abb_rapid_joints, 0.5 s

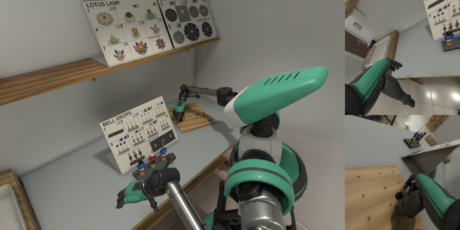R joints 81 60 -84 37 127 -89 -110, 501 -509 23, 1 0 -100, 13 99 0, 20, tips 17 22 107, 17 72 108, 6 43 74, -10 41 66, -21 39 60. L joints 51 98 -26 136 81 -71 45, 415 299 231, -1 0 -100, -100 0 1, 96, tips 15 12 123, 21 -106 124, 4 -106 125, -13 -107 122, -28 -104 102. Torso joints 223. Base. Camera 180 654 883, 26 -78 -56, -95 -31 0
T_ROB_R: MoveAbsJ [80.7,59.7,-83.7,36.8,127.4,-88.8,-110.4], vmax, fine, tool0;
T_ROB_R: g_MoveTo 20.3;
T_ROB_R: Set_thumb [17.0,22.2,106.9];
T_ROB_R: Set_index [16.6,71.8,107.9];
T_ROB_R: Set_middle [6.3,43.2,74.2];
T_ROB_R: Set_ring [-9.8,40.5,66.1];
T_ROB_R: Set_little [-21.1,39.0,59.7];
T_ROB_L: MoveAbsJ [50.8,97.9,-25.7,136.1,80.8,-70.6,45.4], vmax, fine, tool0;
T_ROB_L: g_MoveTo 96.0;
T_ROB_L: Set_thumb [15.1,12.0,123.1];
T_ROB_L: Set_index [21.1,-105.7,124.2];
T_ROB_L: Set_middle [4.0,-106.2,125.3];
T_ROB_L: Set_ring [-12.5,-106.9,121.6];
T_ROB_L: Set_little [-28.1,-104.4,102.2];
Set_torso [223.0];
Set_base [0.0,0.0,0.0];

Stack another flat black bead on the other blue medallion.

T_ROB_R: MoveAbsJ [79.2,58.1,-83.2,34.2,127.6,-88.4,-112.1], vmax, fine, tool0;
T_ROB_R: g_MoveTo 20.8;
T_ROB_R: Set_thumb [17.1,22.3,106.9];
T_ROB_R: Set_index [16.6,72.2,108.5];
T_ROB_R: Set_middle [6.3,43.2,74.3];
T_ROB_R: Set_ring [-9.9,40.7,65.5];
T_ROB_R: Set_little [-20.9,38.9,59.7];
